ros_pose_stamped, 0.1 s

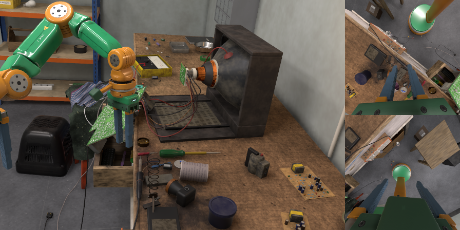R 279 6 291, 0 0 -100, 0 -100 0, 80. L 251 386 180, 11 -4 -99, -99 3 -11, 28. Camera 840 -201 706, -53 71 -47, 77 63 8
right_pose: {position: {x: 0.2787, y: 0.0056, z: 0.2907}, orientation: {x: 1.000, y: 0.000, z: -0.001, w: 0.001}}
right_gripper: {position: 0.0800}
left_pose: {position: {x: 0.2509, y: 0.3863, z: 0.1799}, orientation: {x: -0.693, y: 0.718, z: -0.051, w: 0.025}}
left_gripper: {position: 0.0275}

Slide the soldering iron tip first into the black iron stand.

right_pose: {position: {x: 0.2787, y: 0.0056, z: 0.2907}, orientation: {x: 1.000, y: 0.000, z: 0.000, w: 0.000}}
left_pose: {position: {x: 0.2574, y: 0.3953, z: 0.1551}, orientation: {x: -0.771, y: 0.634, z: -0.053, w: 0.040}}
